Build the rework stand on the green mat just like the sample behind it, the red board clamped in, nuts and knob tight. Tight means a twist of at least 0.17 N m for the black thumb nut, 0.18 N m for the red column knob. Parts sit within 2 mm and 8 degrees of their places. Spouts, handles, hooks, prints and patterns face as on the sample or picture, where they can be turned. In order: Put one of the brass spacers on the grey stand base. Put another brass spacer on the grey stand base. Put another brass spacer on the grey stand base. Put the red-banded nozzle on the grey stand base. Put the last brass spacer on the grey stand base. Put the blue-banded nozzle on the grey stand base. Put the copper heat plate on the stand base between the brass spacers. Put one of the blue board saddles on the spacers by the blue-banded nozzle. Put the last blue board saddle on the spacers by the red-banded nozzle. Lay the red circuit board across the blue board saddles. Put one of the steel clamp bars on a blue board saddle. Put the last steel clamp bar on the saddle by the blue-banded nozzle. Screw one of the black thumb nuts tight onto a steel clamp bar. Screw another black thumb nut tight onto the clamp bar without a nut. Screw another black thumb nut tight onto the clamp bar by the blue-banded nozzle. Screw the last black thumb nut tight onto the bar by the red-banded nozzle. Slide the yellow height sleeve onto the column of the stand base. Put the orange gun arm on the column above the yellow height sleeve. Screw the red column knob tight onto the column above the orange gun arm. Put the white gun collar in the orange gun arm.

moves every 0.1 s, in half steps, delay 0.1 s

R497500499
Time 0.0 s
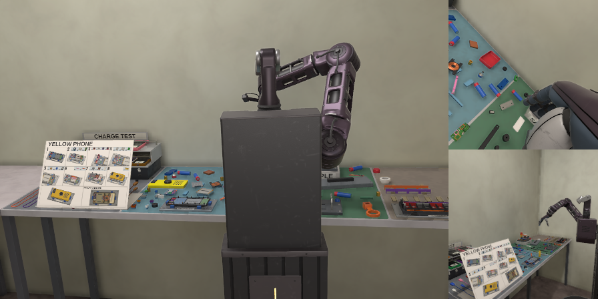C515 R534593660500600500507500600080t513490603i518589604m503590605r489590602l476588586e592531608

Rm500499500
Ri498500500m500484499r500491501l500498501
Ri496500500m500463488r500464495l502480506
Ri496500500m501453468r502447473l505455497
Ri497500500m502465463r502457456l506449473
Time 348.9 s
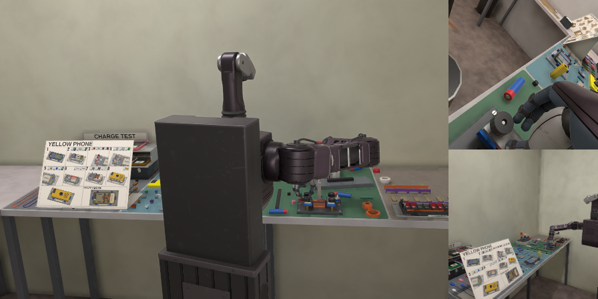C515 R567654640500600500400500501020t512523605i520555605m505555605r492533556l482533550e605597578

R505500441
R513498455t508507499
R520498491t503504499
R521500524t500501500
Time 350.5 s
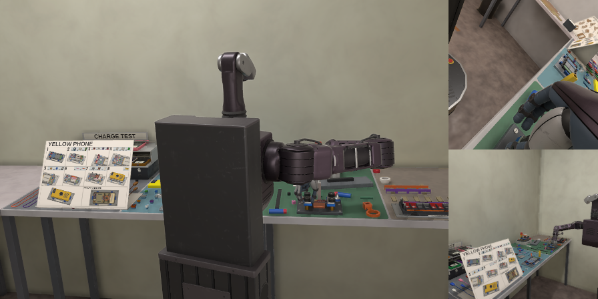C515 R569654630500600501400500501020t513523604i520556605m505556605r492533556l482533550e610596571

R512500550
R504498565t499499500m500498500e464500549
R494500562m499491498e462498551
R490502548i499493499m500493498
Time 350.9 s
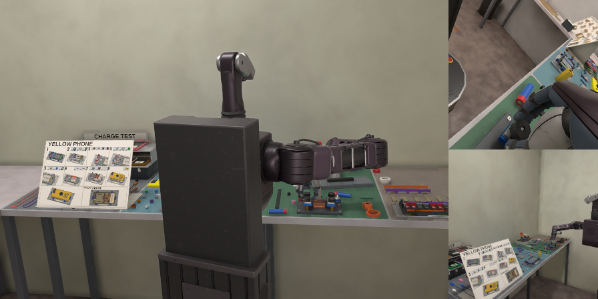C515 R570653639500600500400500500024t513523604i521563606m505558606r492533556l482533550e604597580

R488500525i499493499m500499500
Ri500498500
hold
Ri500501500
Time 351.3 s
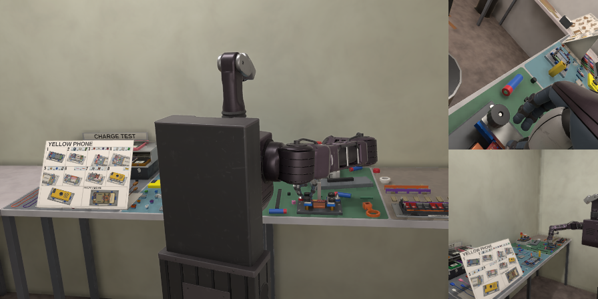C515 R569654644500600500400500501019t513523604i520555605m505555605r492533556l482533550e601597583

R496500498
R487500485
R478500469
R483500451
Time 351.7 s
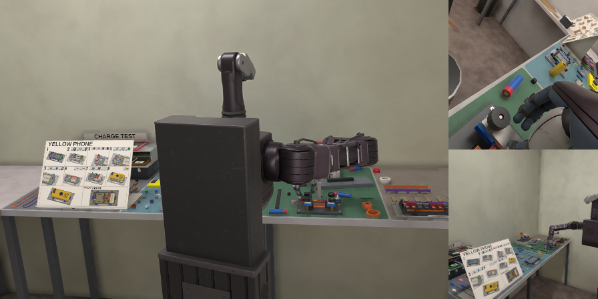C515 R568654642500600500400500501020t513523604i520555605m505555605r492533556l482533550e603597581

R492500440
R505500441t505502500
R513498455t509508500e524492464
R519498489t504505500
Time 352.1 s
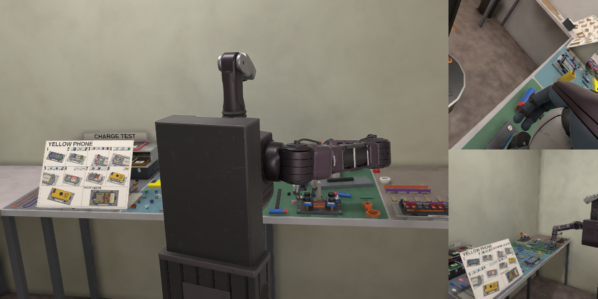C515 R568654631500600501400500501022t512521604i520555605m505555605r492533556l482533550e610596572

R520500522t500501500
R514500549
R504498563
R494502562m498492498
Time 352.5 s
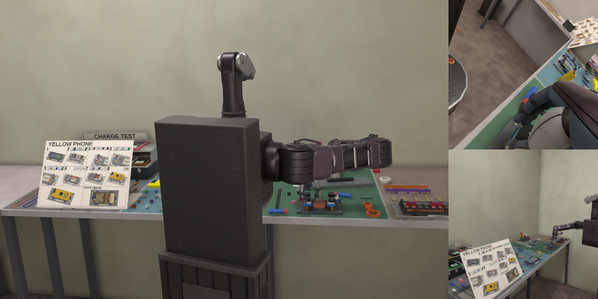C515 R571654636499600500400499500025t513523604i521558606m506564607r492533556l482533550e606597578

R486502546i498494499m499492497
R478502510i499493499m500498499
R474498477i500498500
R480498450m500501501e532488461
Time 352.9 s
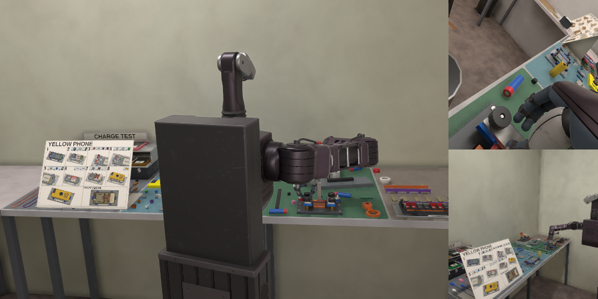C515 R568654642500600500400500501019t513523604i520555605m505554604r492533556l482533550e603597581

R493498437i500501500e537488452
R505500441e533494453
R513498455t509508500e524496464
R519498489t504504500
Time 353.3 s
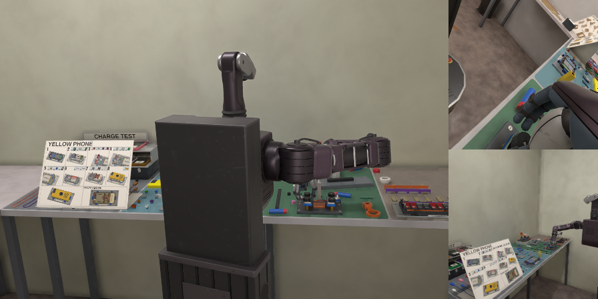C515 R568654631500600500400500501021t511521605i520555605m505555605r492533556l482533550e610595572

R520500522t501501500
R512500550t499500500
R504498565
R494502562
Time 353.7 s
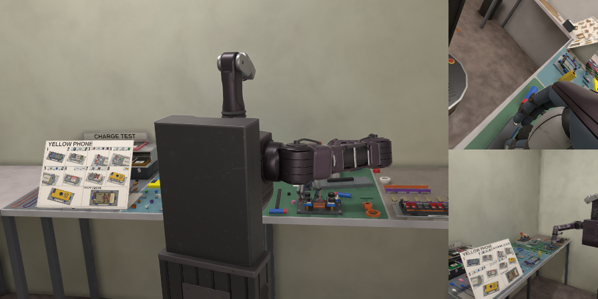C515 R570654636499600500400499500024t513523605i521558606m506563607r492533556l482533550e605597578

R487502545m500494498
R478500510i499494499m500499499
R474498477i500498500
R481498448i500500501m500501500e533486460
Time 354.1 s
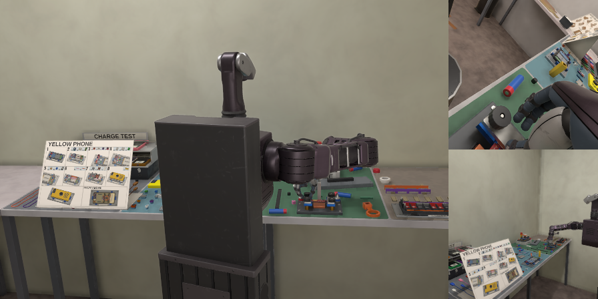C515 R568654643500600500400500501019t513523605i520555605m505555605r492533556l482533550e603597581

R493498437i500501501
R505500441
R513498455t509507499i500500499
R519498489t503504499
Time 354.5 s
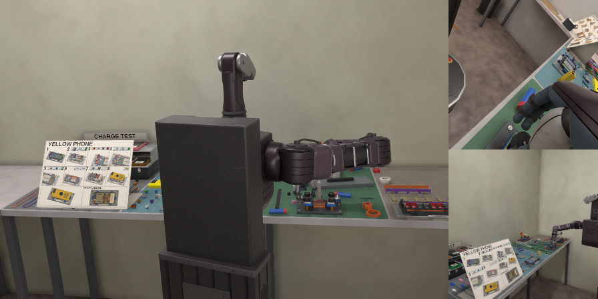C515 R568654631500600501400500501022t511521605i520556606m505556605r492533556l482533550e610595572

R520500522t500501500
R512500550
R503498564
R494500562m498492498
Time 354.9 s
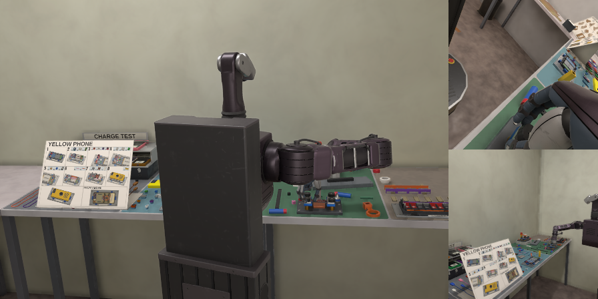C515 R571654636499600500400499500024t513523605i521558605m506563607r492533556l482533550e606597578

R486502546m499493499
R478502510i499494499m500498500
R474498477i500498500e513492486
R482498449m500501500e531484464
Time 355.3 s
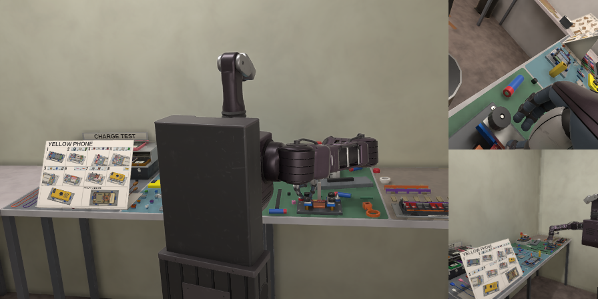C515 R568654643500600500400500501019t512523605i520555605m505555605r492533556l482533550e603597581

R493498437i500501500e540486448
R505500441t505502500e535496449
R513498455t509507499
R519498489
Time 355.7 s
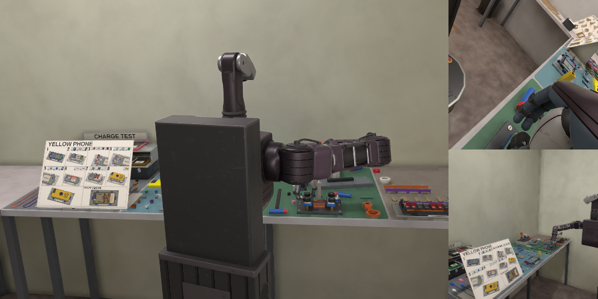C515 R568654631500600501400500501022t511521605i520556605m505556605r492533556l482533550e610595572

R520500522t501501500
R514500549
R505498564
R494502562t499500500m499492498
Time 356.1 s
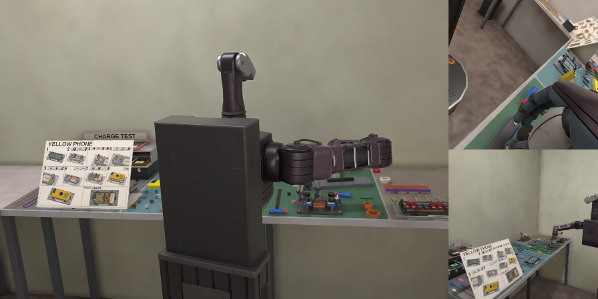C515 R571654636499600500400499500025t513523605i521558605m506563607r492533556l482533550e606597578

R488502550i498493499m500492498
R488500525i498493499m500498500
Ri499498500
Rm500501500
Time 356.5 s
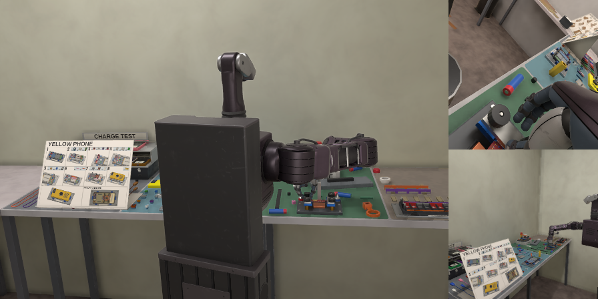C515 R569654644500600500400500501019t513523604i520555605m505554605r492533556l482533550e601598583

Ri501501500m500501500
R496500498
R487500485
R478498469e520492479
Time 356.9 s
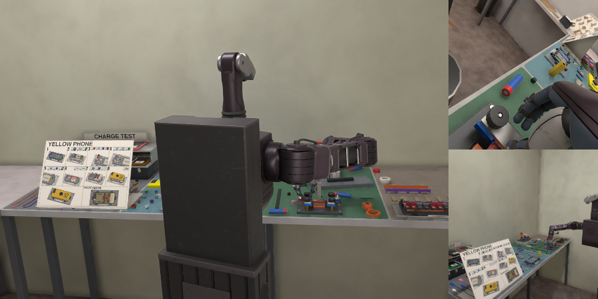C515 R569654644500600500400500501019t513523604i520555605m505555605r492533556l482533550e602597582

R483498451e532484461
R494498439e538490449
R506500438e535494452
R511500453t511507500e524498461
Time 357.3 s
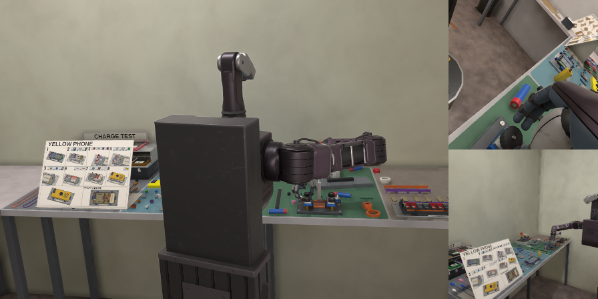C515 R567654634500600500400500501026t507517605i520555605m505555605r492533556l482533550e609595573

R519498489t504504499
R521500524t501501500
R514500551t499500500
R503498564
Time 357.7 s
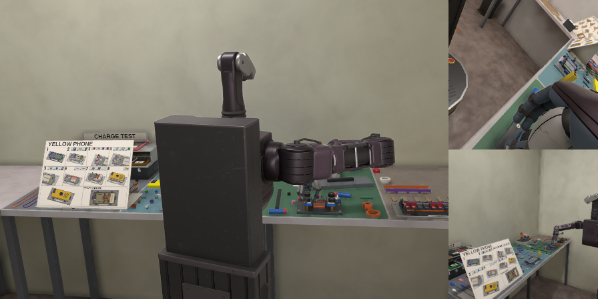C515 R571654633500600499400500500021t513523604i520555605m507559606r492533556l482533550e608596575

R494500565m498492498
R485500549m498491498
R477500513i498493499m499498499
R474498477i499498500
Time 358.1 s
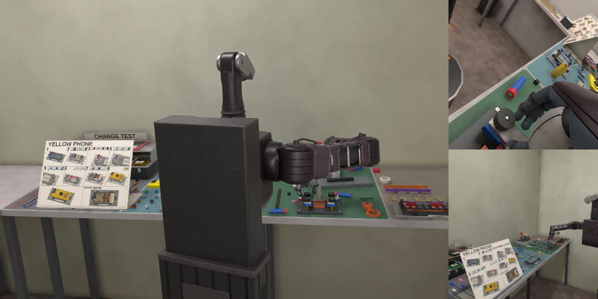C515 R569654644500600500400500501020t513523604i521556605m505554605r492533556l482533550e602597582

R482498449m501501500e531486464
R494498439e537486452
R505500441
R513500452t511507500
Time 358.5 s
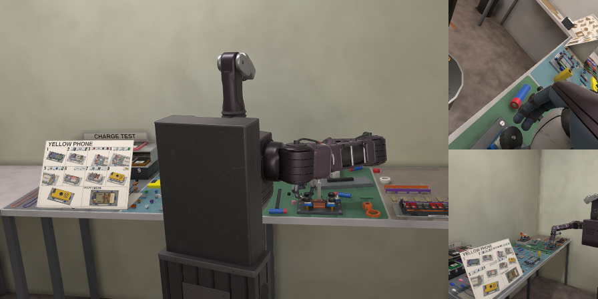C515 R567654634500600501400500501026t507517605i520555605m506555605r492533556l482533550e609595574

R520498486
R520500522t501501500
R514500551t499500500
R504498565
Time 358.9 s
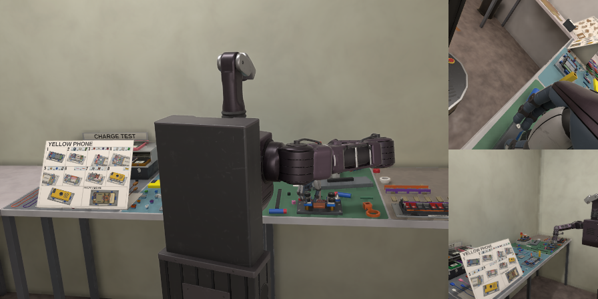C515 R571654632500600499400500500020t514523604i520555605m508557605r492533556l482533550e608596575

R493500571
R487502555m497490498
R489502527i498493499m499497500
Ri500499500m499500500
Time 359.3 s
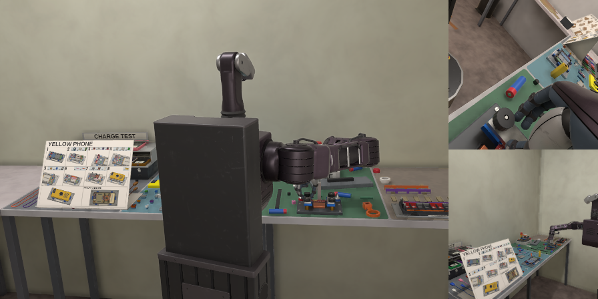C515 R569654644500600500400500500019t513523604i520556605m505555605r492533556l482533550e601598583

R496496498m500501500
hold
hold
hold
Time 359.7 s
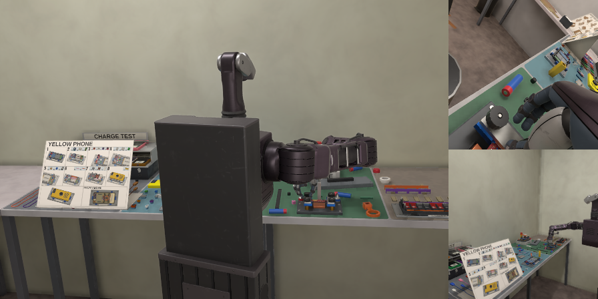C515 R569654644500600500400500501019t513523604i520555605m505555605r492533556l482533550e601597583

R497500495t500495500i500505500m500505500
R498500489
R497500482
R497500475e518490478
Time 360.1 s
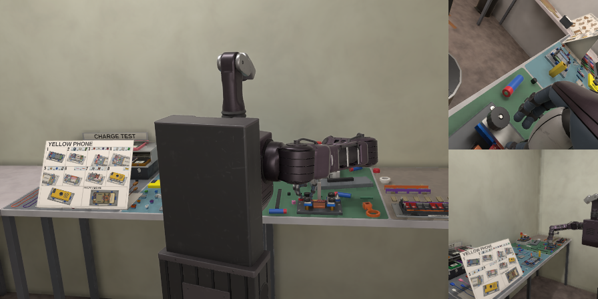C515 R569654643500600500400500501028t513519604i520559605m505560605r492533556l482533550e603597582

R497500471
R497498471
R496498481
hold
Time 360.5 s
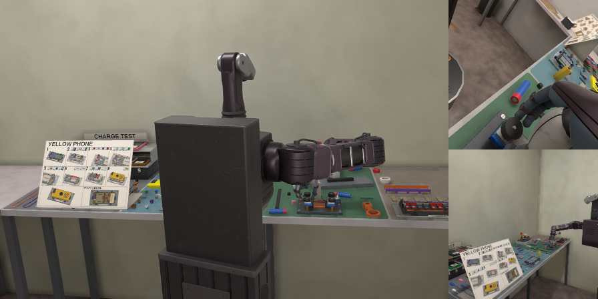C515 R569654637500600500400500501029t513518604i520560605m505560605r492533556l482533550e606596577

R497500499
hold
hold
hold
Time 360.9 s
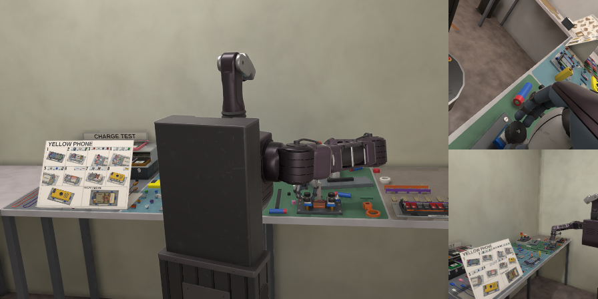C515 R569654637500600500400500501029t513518604i520560605m505560605r492533556l482533550e606596577

Rt500505500i500495500m500495500
R498498501
Rt500505500i500495500m500495500
Rt500504500m500495500
Rt500502499m500499499
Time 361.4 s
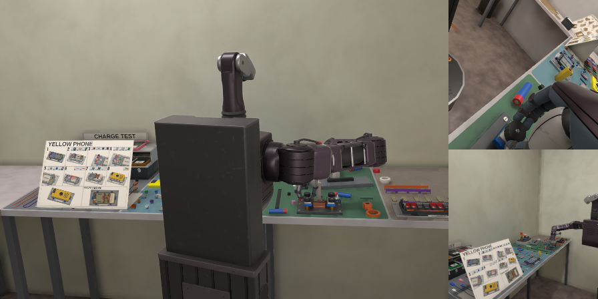C515 R569654637500600500400500501020t513523605i520556606m505554605r492533556l482533550e606596577

Rt500507498i499495499m500498499r500501498l500500498
Rt501511497i499493498m500497498r500500497l501500498
Rt501512497m500496499
Rt501512497i499492498m500495499r500500498l501501498
Rr500500498l501500498
R497498499502502499500t501512497r500500498l500500498
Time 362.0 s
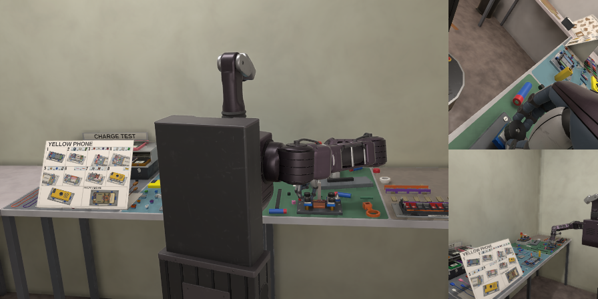C515 R569654637500600500400500501018t513524604i520555606m505553605r492534552l483533547e606596577

R497498499502506499500r500500498l500500498
R499498498500510500500
R499498498500514500500m500496498r500500498l500500498
R497498499500518500500
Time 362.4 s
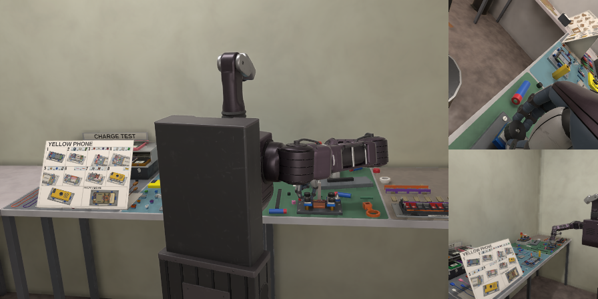C515 R569654637500600501400500507018t512524604i521555606m505553605r492534550l482533545e607596576

R497498499500520500500
R497498499500516500500m500495498r500501499l500501499
Rt503513497i498492498
Rt504515495i498491497m500494497r500501499
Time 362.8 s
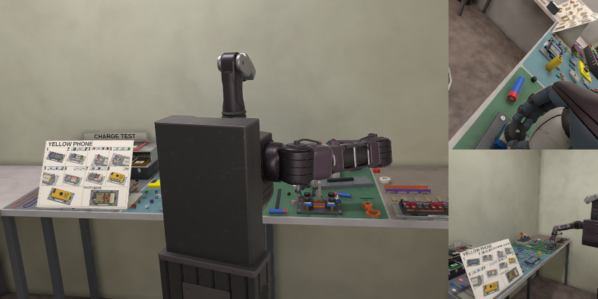C515 R569654637500600500402500518018t511524604i521555606m505554605r492534548l482534544e609596574

Rt505517495i498490497m499493497l500501499
Rr499501499
R499498498500508500500
R499498498500524500500
R499498498500534500500t505514495i498491497m500495498r500501499
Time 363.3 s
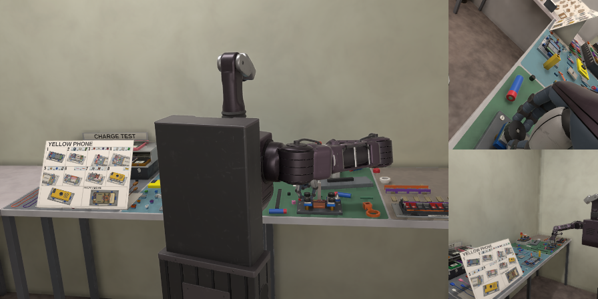C515 R569654637500600500403500525016t511525604i521555606m505553604r491535547l482535543e610595572

R498498497500538500500t505512497i498492498m500496499e514482481
R499498498500540500500t506513496i498491497
R497500499500540500500t508515495i498490497m500494498
R499498498500538500500t509516495
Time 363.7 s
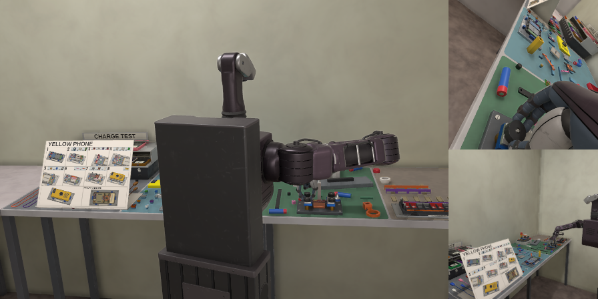C515 R569654637500600500414500551016t509525604i521554605m505552605r491536547l482535543e612592568

R499498498500538500500
R497498499500530500500m500495498
R496498498500516500500t511514496
Rm500498499
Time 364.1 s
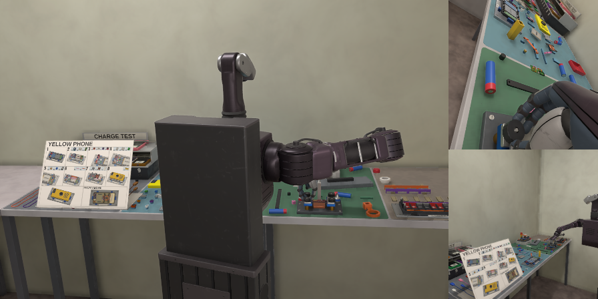C515 R569654638500600501426499567014t509526604i520555606m505551604r491536547l482535543e614589566

Rt511513496
Rt511512497m500499500
R495498496499508498500
R494500495499524498500
R492500496500534500500t511511497e498466501
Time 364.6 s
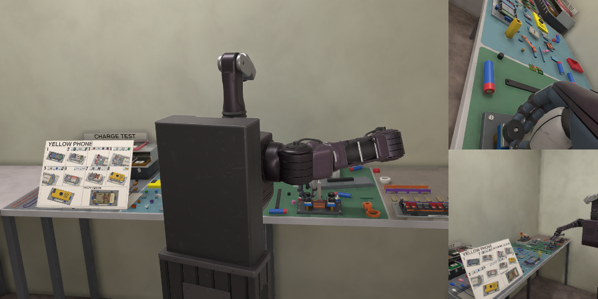C515 R569654638500600500429500571014t509526604i520555606m505551604r491536547l482535543e614587566

R492498496500536500500t511510497i498491497m500499499e498470501
R492498496500538500500i498492497e498480501
R494500499500538500500e498490501
R494498499500530500500t510514496i498491498m500497499
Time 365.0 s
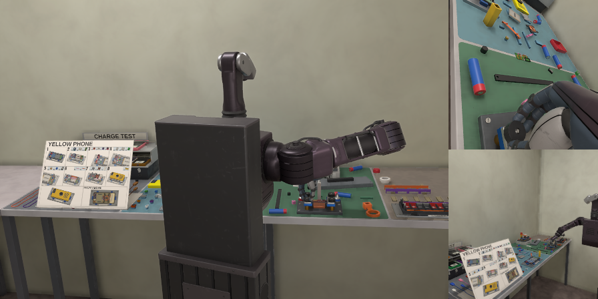C515 R569654637500600501451499587017t510524604i520554605m505553605r491536547l482535543e613582566

R496498501500516500500t511518494i498490497m500495498
Rt507519494m500494498
hold
Rt505519494
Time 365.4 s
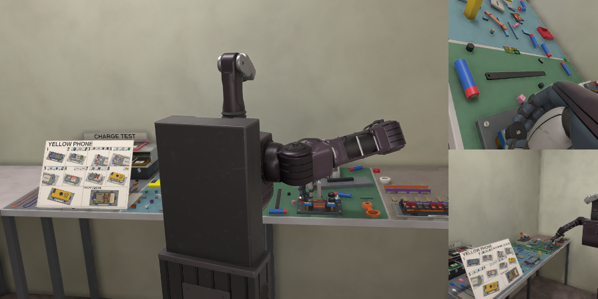C515 R569654637500600500460499591018t514522605i520554605m504553605r491536547l482535543e613583566

Rt503510498i499495499m500497499
Rt501500500i500501500m500501500
Rt500498500i500502500m500502500
Rt501496500i500504500m500504500
Ri500504500m500505500
Rt501498500
Rt500499500i500503500r500499502l500499502
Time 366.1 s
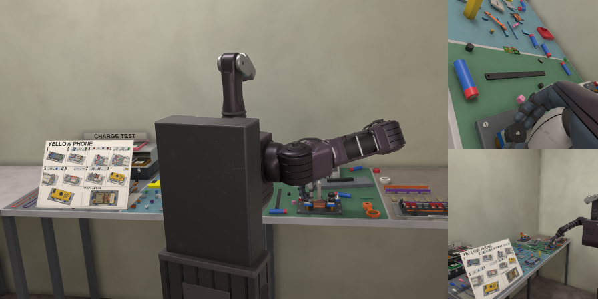C515 R568654637500600501460499592027t514519605i520558605m504558605r491536547l482535543e613583566

Rt499500500r500499503l500499503
Rm501501501r500498506l501498505
Rt499500500r500500504l500500503
Rt499500500m501501500r500500502l500500503
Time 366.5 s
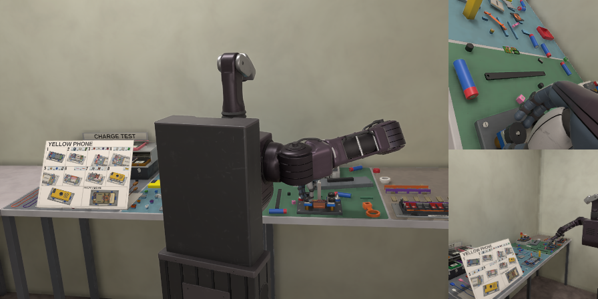C515 R569654637500600500460499592029t514518605i520560605m505560606r492534552l482533547e613583566

Rr500500502
hold
hold
R497500499499482498500r500500502l501500501
R497500499499466498500
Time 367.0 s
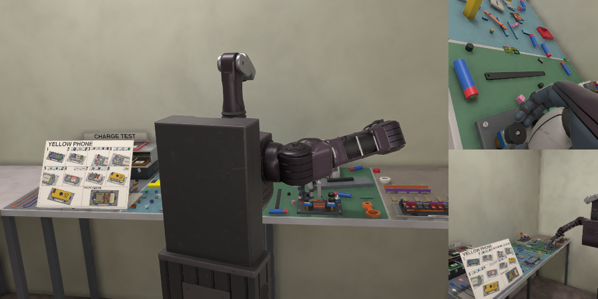C515 R569654637500600500456500590029t513518605i520560605m506560605r492534554l482534549e613582566

R498498501500462500500
R498498501500462500500l500499501
R497498499502454499500
R498500497500444500500
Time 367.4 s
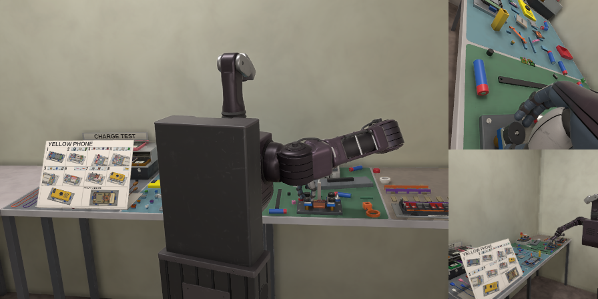C515 R569654637500600500431500573029t513518605i520560605m506560605r492534555l482533550e613585567

R499500498500440500500
R497500499500440500500
R496500501502440499500e483522529
R497498499502442499500
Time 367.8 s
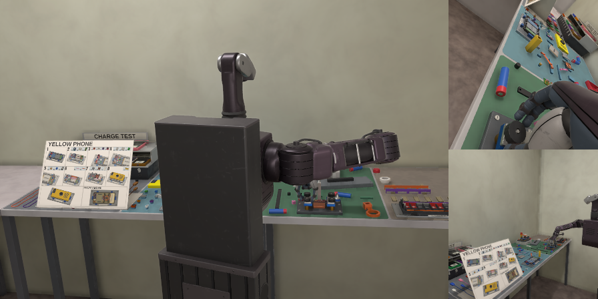C515 R569654637500600500407500537029t513518605i520560605m506560605r492534555l482533550e611592571

R497498499500442500500
R497500499500444500500
R497500499500464500500
hold
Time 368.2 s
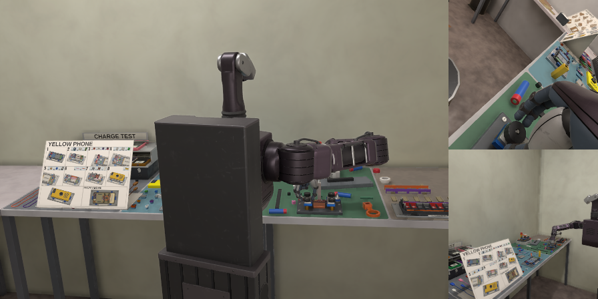C515 R568654637499600500400499501029t513518605i520560605m506560605r492534555l482533550e606595577

hold
hold
R499500498501500497500t500506500i500495500m500495500
hold
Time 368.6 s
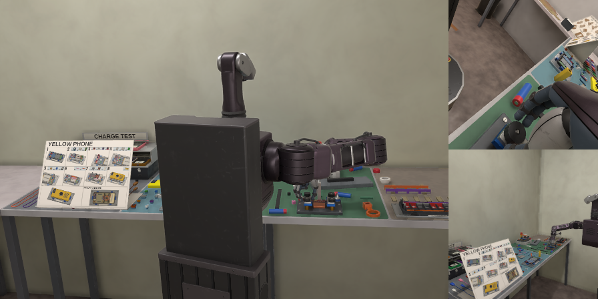C515 R569654637500600500400500500027t513519605i520559605m506559605r492534555l482533550e606595577

Rt500506500i500494500m500495500
R499498498500502500500t500501500i500497500
R499498498500504500500t500507498i499497499m500498499r500500499l500500499
R499498498500508500500t501513496i499494498m499496498r500500497l501500498
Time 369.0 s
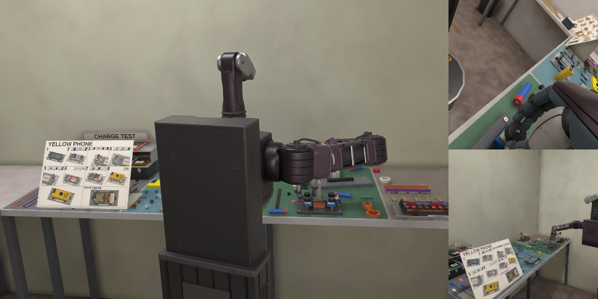C515 R569654637500600500400500502020t513523605i520555606m506555605r492534555l482533550e606595577

R499500498500514500500t501516494i499492497m499494497
R497498499500518500500t502515495l501500498
R497498499500518500500t502516495i498490497m500492497r500500498l501500498e507490493
R497498499500516500500r500500498
